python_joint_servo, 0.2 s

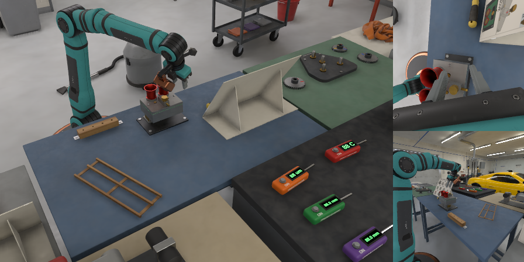R joints -46 3 89 22 98 95, 413 480 210, -38 13 -92, 71 68 -20, 44. Base. Camera 1762 331 1030, -77 12 -62, 16 99 0
arm.servo_j([-0.800, 0.049, 1.556, 0.375, 1.706, 1.663])
arm.gripper.move(0.044)
base.move(0.000, 0.000, 0.000)

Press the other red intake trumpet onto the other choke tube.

arm.servo_j([-0.704, 0.165, 1.479, 0.698, 1.703, 1.857])
arm.gripper.move(0.040)
